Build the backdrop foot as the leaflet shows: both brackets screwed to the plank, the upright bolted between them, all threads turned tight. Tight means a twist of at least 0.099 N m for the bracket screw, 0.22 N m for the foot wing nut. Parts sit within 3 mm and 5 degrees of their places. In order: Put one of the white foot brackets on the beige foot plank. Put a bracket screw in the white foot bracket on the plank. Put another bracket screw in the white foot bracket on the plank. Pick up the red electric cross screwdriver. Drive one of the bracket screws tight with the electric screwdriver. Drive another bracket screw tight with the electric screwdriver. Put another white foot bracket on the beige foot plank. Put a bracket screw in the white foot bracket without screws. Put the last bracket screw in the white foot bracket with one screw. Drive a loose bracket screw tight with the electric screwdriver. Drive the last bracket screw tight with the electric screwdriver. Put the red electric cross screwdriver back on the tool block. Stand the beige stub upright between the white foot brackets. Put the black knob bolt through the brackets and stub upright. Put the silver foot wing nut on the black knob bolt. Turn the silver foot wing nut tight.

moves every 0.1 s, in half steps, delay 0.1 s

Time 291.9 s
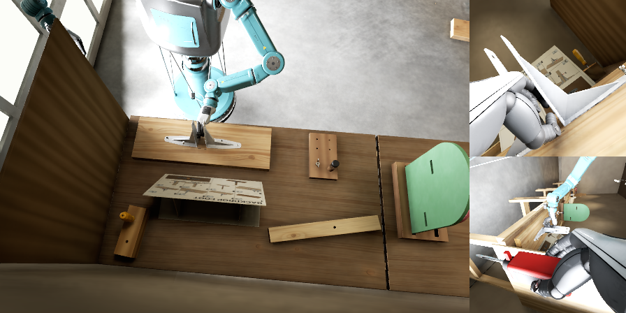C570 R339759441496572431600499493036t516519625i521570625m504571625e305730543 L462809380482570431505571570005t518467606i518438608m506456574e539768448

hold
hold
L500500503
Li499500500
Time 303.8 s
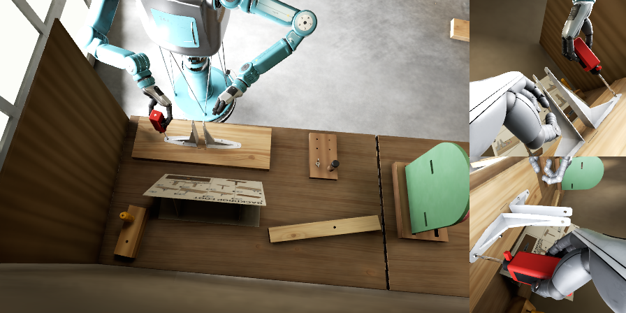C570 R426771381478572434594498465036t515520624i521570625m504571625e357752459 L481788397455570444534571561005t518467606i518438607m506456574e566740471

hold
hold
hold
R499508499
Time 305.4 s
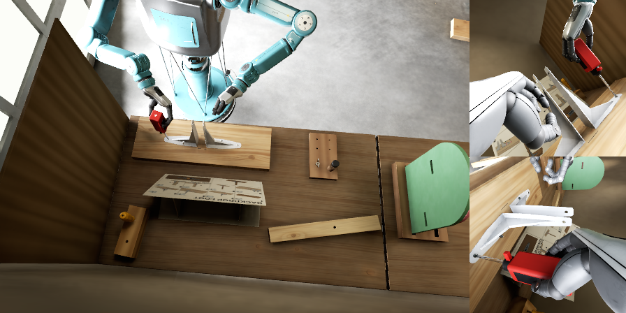C570 R426772381478572434594498466036t515520624i521570625m504571625e357753459 L481788397455570444534571561005t518467606i518438607m506456574e566740471

hold
R499508499
hold
hold
hold
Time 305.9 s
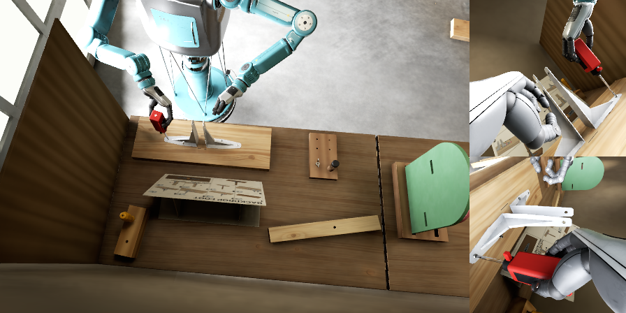C570 R426772381478572434594497466036t514520624i521570625m504571625e357753459 L481788397455570444534571561005t518467606i518438607m506456574e566740471

hold
hold
R496508499
Rt511535489m500490498
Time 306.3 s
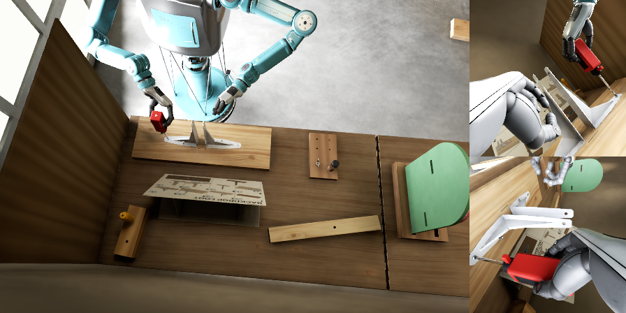C570 R427772381480572434595497468036t511519624i521569625m504571624e357753459 L481788397455570444534571561005t518467606i518438607m506456574e566740471

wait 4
Rt512535488
hold
hold
hold
Rt513535488
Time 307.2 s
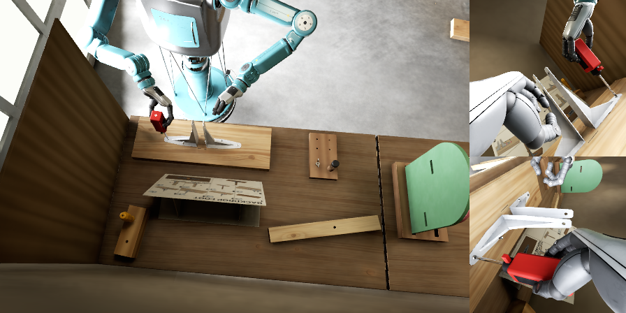C570 R427772381480572434595497468036t512519625i521569625m504571624e356753460 L481788397455570444534571561005t518467606i518438607m506456574e566740471

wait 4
R497504497
R497500497t514536488
R496498499
R496498499
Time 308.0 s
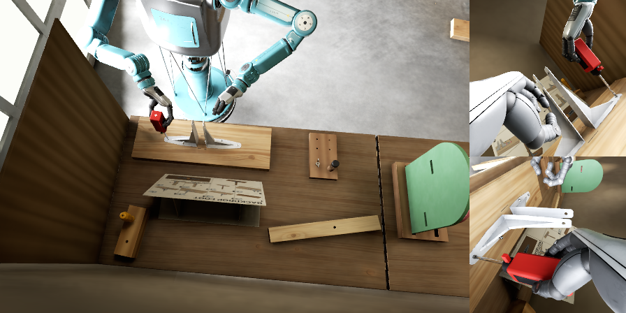C570 R427772381480572434595497468036t513519625i521569625m505571624e357753459 L481788397455570444534571561005t518467606i518438607m506456574e566740471

R496498499500502500500
R497496500500500500500
R497496500500496500500
R497496500500494500500
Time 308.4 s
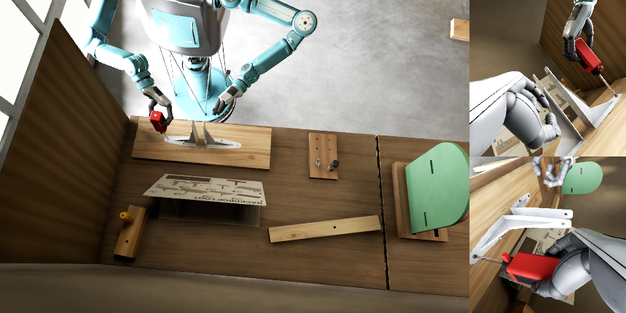C570 R426772381481572434595497470036t515519625i522569625m505571624e356753459 L481788397455570444534571562005t518467606i518438607m506456574e566740471

R497496500500494500500
R499494499500494500500e492488500
R499494499500492500500
R500494500500492500500
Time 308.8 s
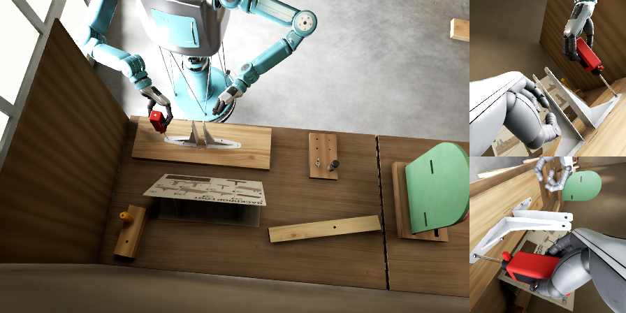C570 R426771381485573433597498476036t517519625i522570625m505571625e354751460 L481788397455570444535571562005t518467606i518438607m506456574e566740471

R500494500499494499500
R501492501499496499500
R501492501500496497500t506535488i498478493m499491498
R501492501
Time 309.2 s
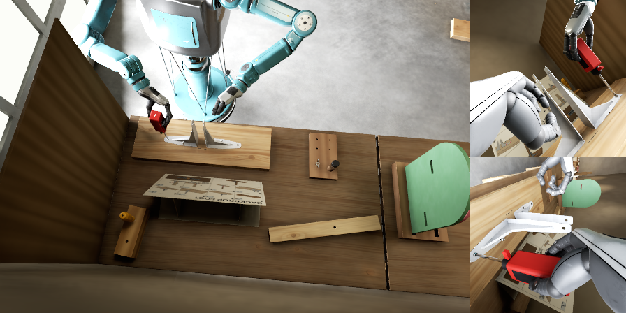C570 R426771381489572432598499483036t519519625i522570626m505571625e353750460 L480788396455570444535571562005t518467606i518438607m506456574e566740471

R501492501499500499500
R501492501499500499500
hold
Rt504534489
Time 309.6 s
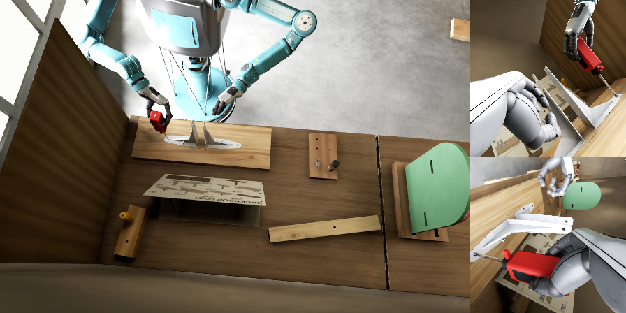C570 R426771381490573432599499485036t519520625i521570626m504571626e353750460 L480788396455570444535571562005t518467606i518438607m506456574e566740471

hold
hold
R501494501500498497500
R500496503500496497500
R500496503499494499500
